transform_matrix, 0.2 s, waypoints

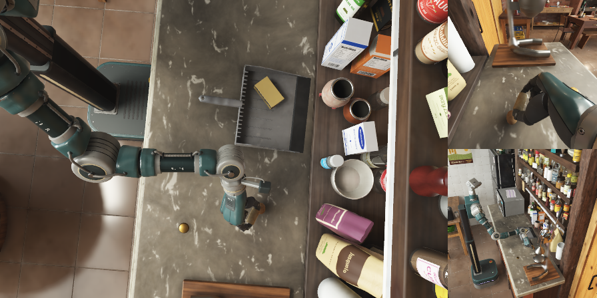R 613 -470 70, 54 -21 -81, -36 -93 0, 24, tips 15 18 124, 15 72 125, 6 44 65, -10 41 58, -22 41 53. Camera 513 -368 1048, 0 9 -100, 100 8 1
matrix: 0.760 -0.360 0.541 0.613 -0.294 -0.933 -0.209 -0.470 0.580 -0.001 -0.815 0.070; gripper: 0.024; thumb: 0.015 0.018 0.124; index: 0.015 0.072 0.125; middle: 0.006 0.044 0.065; ring: -0.010 0.041 0.058; little: -0.022 0.041 0.053

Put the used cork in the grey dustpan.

matrix: 0.779 -0.295 0.553 0.627 -0.241 -0.956 -0.170 -0.419 0.579 -0.001 -0.815 0.072; gripper: 0.010; thumb: 0.016 0.033 0.121; index: 0.017 0.057 0.122; middle: 0.006 0.045 0.063; ring: -0.010 0.041 0.057; little: -0.022 0.041 0.051
